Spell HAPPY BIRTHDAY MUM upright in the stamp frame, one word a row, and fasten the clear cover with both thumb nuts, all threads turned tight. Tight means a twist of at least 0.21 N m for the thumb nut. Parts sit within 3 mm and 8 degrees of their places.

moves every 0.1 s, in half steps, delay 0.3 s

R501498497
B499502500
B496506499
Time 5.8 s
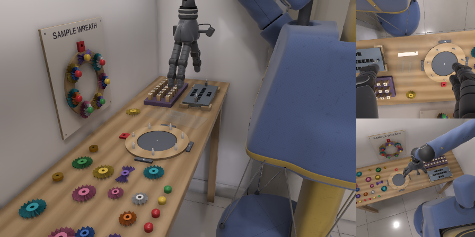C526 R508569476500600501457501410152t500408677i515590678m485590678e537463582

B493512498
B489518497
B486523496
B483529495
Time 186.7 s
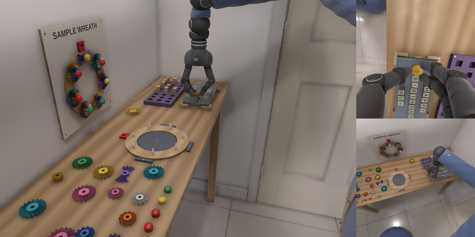C526 R519599517501600500405501532015t500481676i515518678m485518678e627496525

R501496497501542502500
R501496497501522502500
R501496497500508500500
hold
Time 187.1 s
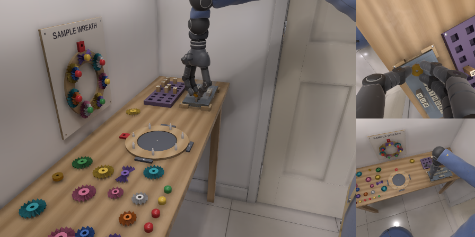C526 R519599517501600500439500579015t500481676i515518678m485518678e625491523

hold
R501496497502496499500t500505498i500496498m500495498e497496499
R501496497502490499500t500501500i500499500m500498500e497492497
R502496499500472500500t500499500i500501500m500501500
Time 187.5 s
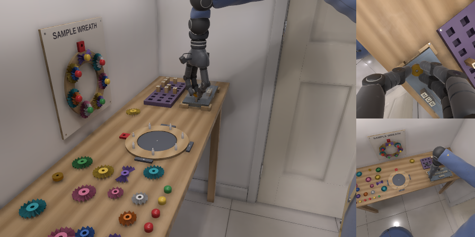C526 R519599517501600500448500585015t500481676i515518678m485518678e626492523

R502496499500452500500t500498500i500502500m500502500
R502496499500432500500t500497500i500503500m500504500
R502496499500416500500t500496500i500504500m500505500e499488496
R501496497500410500500
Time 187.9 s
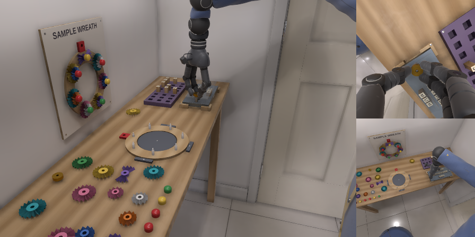C526 R519599517501600501439500579017t500480676i515519678m485518679e626490523

R501496497500408500500t500499500e496488495
R500498500500408500500m500502500
R498496501500408500500t500499500e496488495
R500496500500408500500t500499500
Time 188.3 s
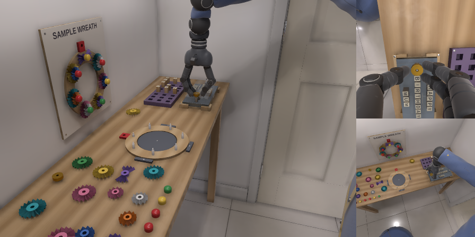C526 R520599518501600501405501530025t500475676i515523678m485523678e626488522

R500496500502410499500e493486494
R499496498500408500500
R499496498500408500500e493486494
R498498501500408500500
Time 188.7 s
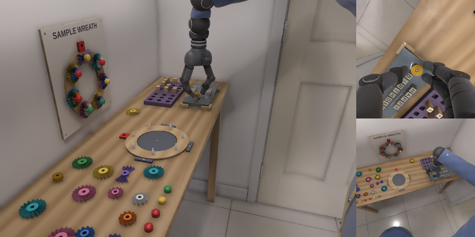C526 R520599518501600500408501460027t500475676i515524678m485525678e625485521

R497498499500408500500e491484493
R499496496500406500500
R499496496500406500500
R499498496500404500500e490484491
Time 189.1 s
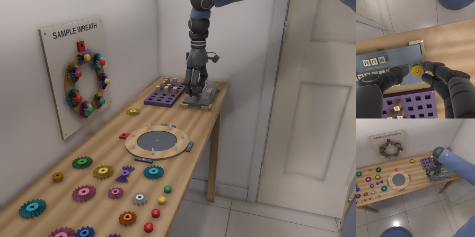C526 R519599519501600500456501410027t500474676i515524678m485525678e624481519

R499496496501404502500
R497494497501406502500e492480490
R499496496500404500500
R498496494500404500500
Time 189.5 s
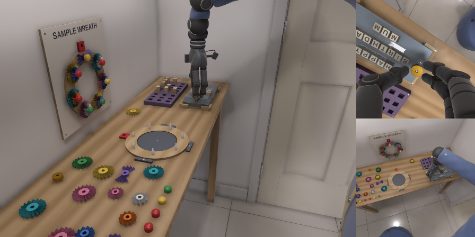C526 R519600519501600500528500404027t500474676i515524678m485525678e622476517

R499498496500404500500e489480487
R500498496500404500500
R500496494501404502500
R500496494501406502500e489478487
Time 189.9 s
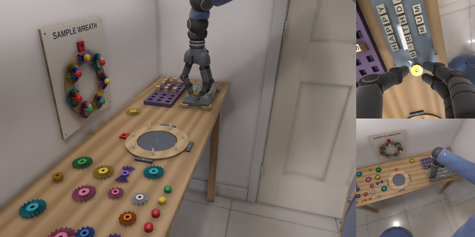C526 R518599518501600500586499448027t500474676i515524678m485525678e621472514

R502496495500406500500
R500496496500408500500e491488493
R502498495500410500500e498502501
R503498497500408500500e502510506
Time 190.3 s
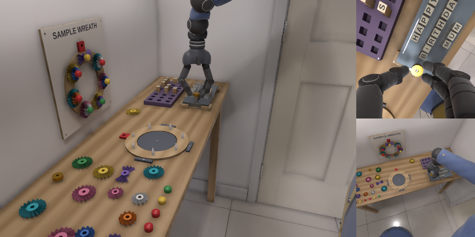C526 R518599518501600500598499520027t500474676i515524678m485525678e618466511

R503496497500412500500e512534521
R503496497500422500500e520558535
R502498499500446500500e519560534
R501498497500470500500e511546524
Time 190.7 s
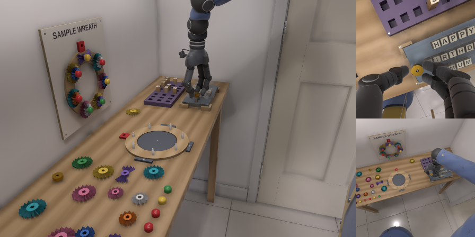C526 R519599517501600500561499579027t500474676i515524678m485525678e618464510

R500496496500486500500
hold
hold
hold
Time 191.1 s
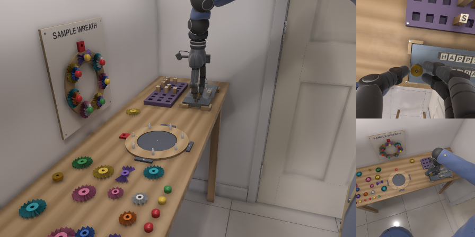C526 R519599517501600500522500598027t500474676i515524678m485525678e622474516

Rt500503500i500496500m500496500e499518509
R500498500502502499500t500505500i500494500m500494500e502526512
Re502522510
R499496498500504500500t500504500i500494499m500494499e502522510
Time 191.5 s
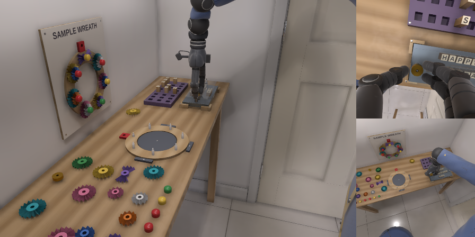C526 R519599517501600500520500598027t500474676i515524678m485525678e622474516

R501494497500514500500t500499500i500494500m500494500
R501498497500526500500t500501500i500499500m500498500
R499498498500544500500t500509497i500494498m500494498
R499498498500564500500t500517493i500489495m500489495e496506501
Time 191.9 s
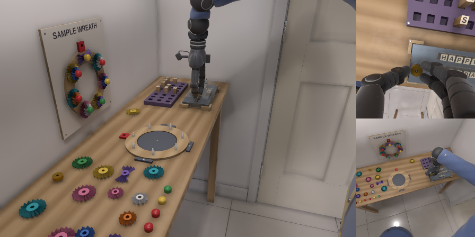C526 R519599517501600501522499597018t500478677i515519678m485519678e623479518

R499496498500580500500t500522490i500484493m500484493
R499496498502590499500e500514506
R500496500502594499500
R500496500500594500500t500520492
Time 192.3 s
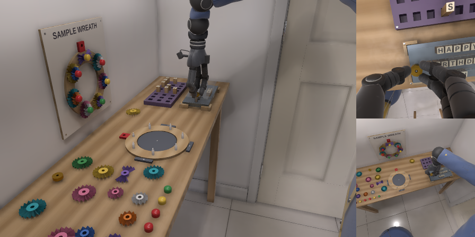C526 R519599518501600500553499585014t500480676i515517678m485517678e623480519

R500496500501594502500e503520508
R500496500502592499500
R501496502500592500500
R501496502500592500500e503520508
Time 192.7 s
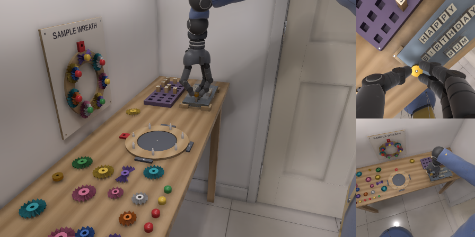C526 R518599518501600500596499529013t500481676i515516678m485517678e624484520

R503496501502592499500
R503496501502594499500
R503496501500594500500e502516506
R504496500500594500500
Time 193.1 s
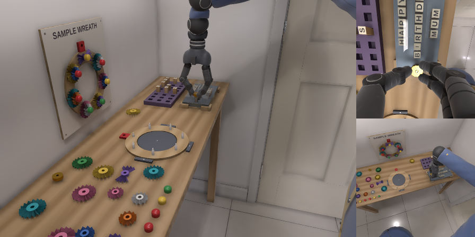C526 R518599518501600500592500460013t500481676i515516678m485517678e624487522

R504496500502592499500
R504496500502592499500i500484494m500483493e502516506
R504496500500592500500
R504496499500592500500e501512504
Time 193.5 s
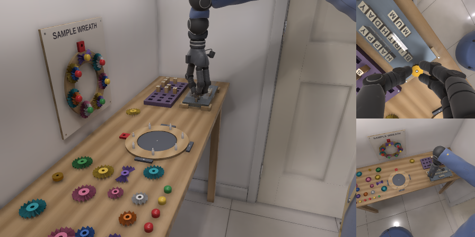C526 R519599518501600500542500409013t500481676i515516678m485517678e625491523

R504496499500580500500e498482494
R504496499500566500500e497470491
R503496497502560499500
R501496497502558499500e499490496
